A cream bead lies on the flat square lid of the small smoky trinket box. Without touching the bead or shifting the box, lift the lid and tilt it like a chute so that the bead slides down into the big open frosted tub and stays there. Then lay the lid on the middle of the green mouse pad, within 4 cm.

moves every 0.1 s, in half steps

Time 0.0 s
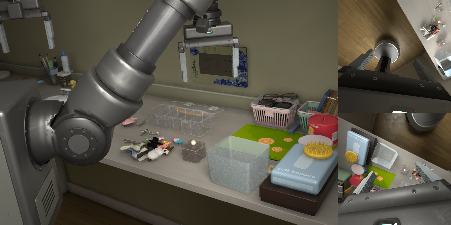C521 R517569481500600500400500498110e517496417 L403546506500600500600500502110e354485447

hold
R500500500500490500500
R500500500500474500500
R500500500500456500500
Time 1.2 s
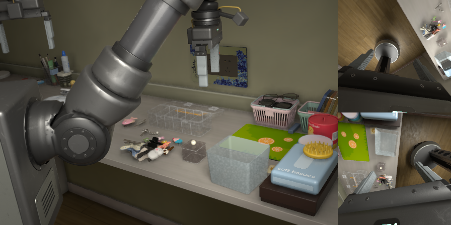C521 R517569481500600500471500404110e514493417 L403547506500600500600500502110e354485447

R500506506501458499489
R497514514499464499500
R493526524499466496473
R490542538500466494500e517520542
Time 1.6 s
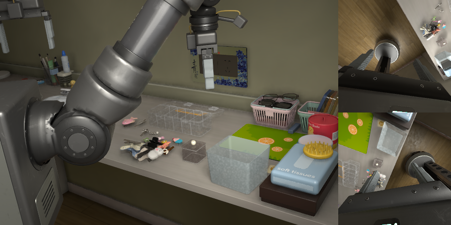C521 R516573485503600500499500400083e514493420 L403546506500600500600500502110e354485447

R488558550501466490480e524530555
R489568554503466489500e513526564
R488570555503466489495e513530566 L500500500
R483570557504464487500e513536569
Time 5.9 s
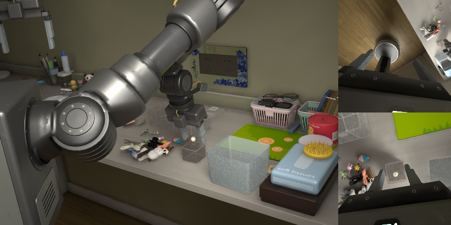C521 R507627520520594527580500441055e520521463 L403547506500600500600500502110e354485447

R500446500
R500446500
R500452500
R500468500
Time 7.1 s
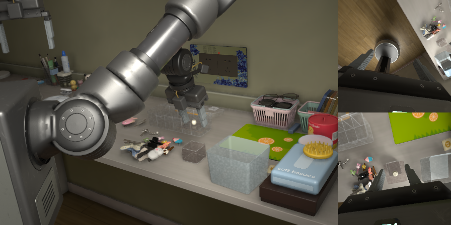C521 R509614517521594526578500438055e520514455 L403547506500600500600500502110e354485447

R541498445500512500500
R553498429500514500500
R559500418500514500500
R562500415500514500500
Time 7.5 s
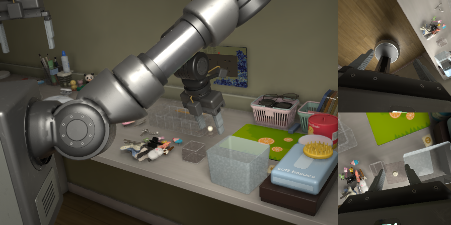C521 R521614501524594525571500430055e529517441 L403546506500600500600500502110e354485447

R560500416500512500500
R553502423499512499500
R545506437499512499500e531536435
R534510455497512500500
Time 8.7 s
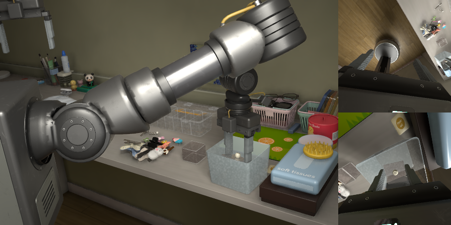C521 R534627484495600495562500422055e541533429 L403546506500600500600500502110e354485447

R500504500478500528500
R500502500479500527500
R499502499480500526500
R499502499485500521500
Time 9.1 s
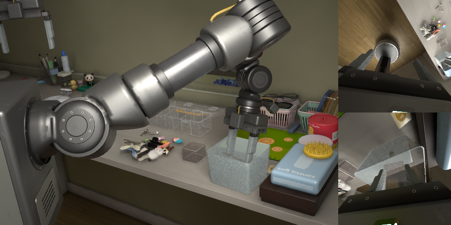C521 R534627484477595481562500422055e537532441 L403547506500600500600500502110e354485447

R499500501492500511500
hold
hold
hold
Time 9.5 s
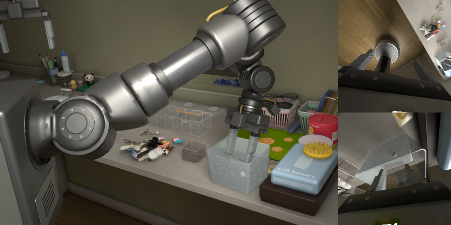C521 R534627484472593478562500422055e536532445 L403546506500600500600500502110e354485447

hold
hold
R499494499501500499500
R499484499504500496500
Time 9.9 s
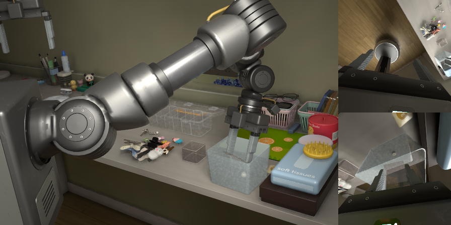C521 R534627484473594479562500422055e536532444 L403547506500600500600500502110e354485447

R500466500510500487500
R500452500515500479500
R503446503520500474500
R506448508521500473500e498468448
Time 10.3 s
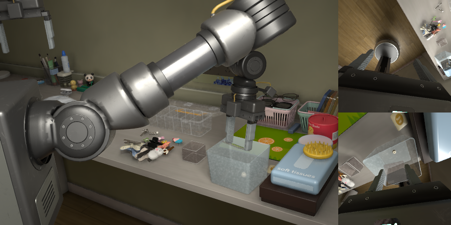C521 R534617484488599491562500422055e538527434 L403546506500600500600500502110e354485447

R514460525521498473500e488462469
R523474542521496473500e486470492
R537488562521494473500e487482513
R549494579522494474500e489494528
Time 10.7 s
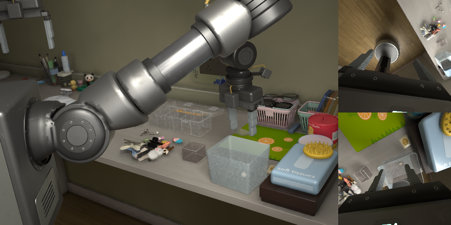C521 R541612495508599507565500424055e535521431 L403546506500600500600500502110e354485447

R553498589522492474500
R556498594521492476500
R557500596518492481500
R557508596514492486500
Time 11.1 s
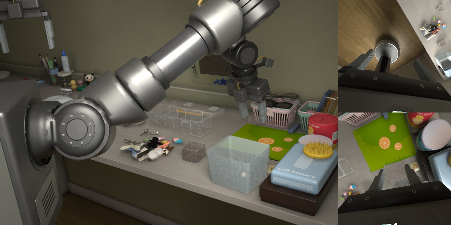C521 R553612515522595521569500428055e532522441 L403546506500600500600500502110e354485447

R556526592507492493500
R553544586503492497500
R546560576501492499500
R537572562501492499500
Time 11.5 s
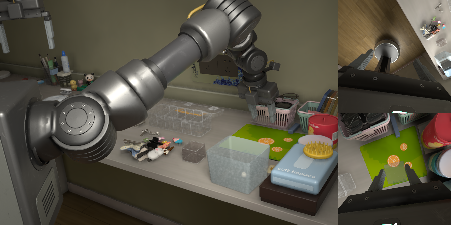C521 R563622533523594524573500432055e527530459 L403547506500600500600500502110e354485447

R526572542503494500500
R517568525503496500500
R510560513
R504552504
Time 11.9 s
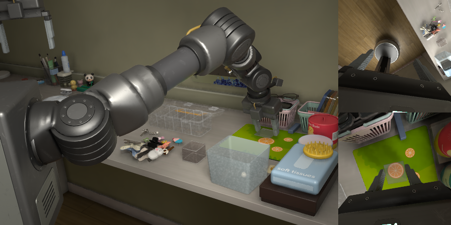C521 R566636538523594526575500433055e526542468 L403546506500600500600500502110e354485447

R500538500
R500526500
R500514500
hold
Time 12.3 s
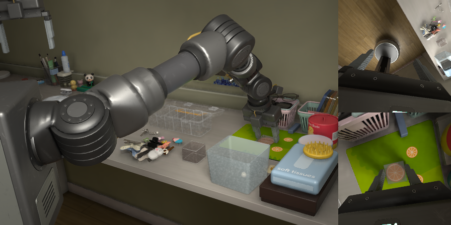C521 R567641538523594526575500433055e526546469 L403546506500600500600500502110e354485447

hold
R499500499
hold
hold
R500500500500500500518
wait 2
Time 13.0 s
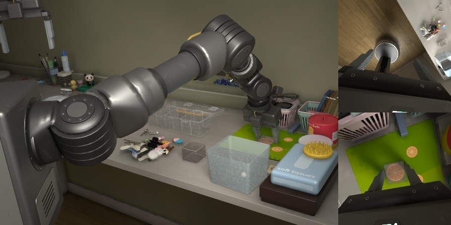C521 R566641538523594526575500433063e526546469 L403546506500600500600500502110e354485447

hold
R499498499
R499490499
R497480497
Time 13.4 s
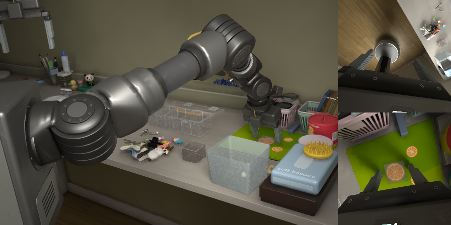C521 R566641538523594526575500433073e526545469 L403547506500600500600500502110e354485447

R491454492
R484432482500500500524
R477422475
R474424472499500501537
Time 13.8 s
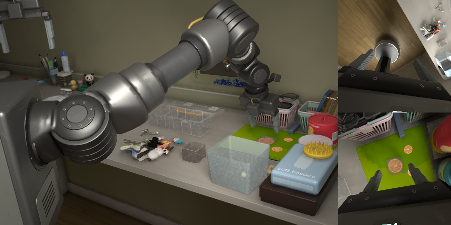C521 R563628535523594526575500433081e527535463 L403547506500600500600500502110e354485447

R481446479
R490470487
hold
hold
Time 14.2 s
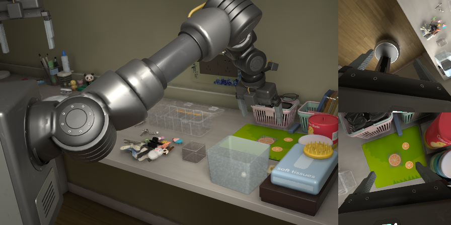C521 R561620531522594526575500433110e528529458 L403546506500600500600500502110e354485447

hold
hold
hold
hold
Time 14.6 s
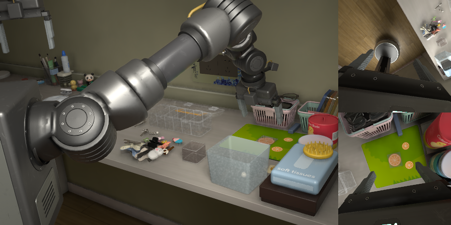C521 R561620531522594525575500433110e528529458 L403546506500600500600500502110e354485447

R500498500
hold
hold
hold
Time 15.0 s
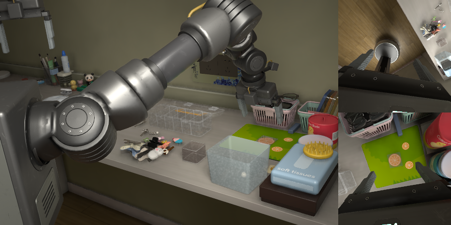C521 R561620531522594525575500433110e528529458 L403546506500600500600500502110e354485447

done
